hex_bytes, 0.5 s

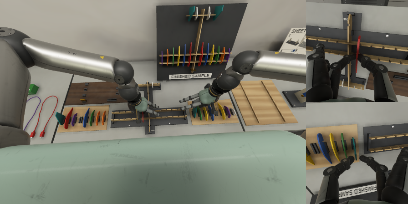R 251 588 268, -14 99 -1, -99 -14 -6, 12, tips 0 -16 144, 23 102 129, 0 14 146, -23 100 131. L -58 598 235, 14 99 1, -99 14 -5, 0, tips 0 9 144, 23 -85 143, 0 -6 146, -23 -83 144. Base. Camera 682, 0 89 45, 100 0 0

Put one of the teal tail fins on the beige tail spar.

7EF7F8841800800800E758008008008008008008008008008008008007FF81783B800800800FFF800800800800800800800800800800800800800800800
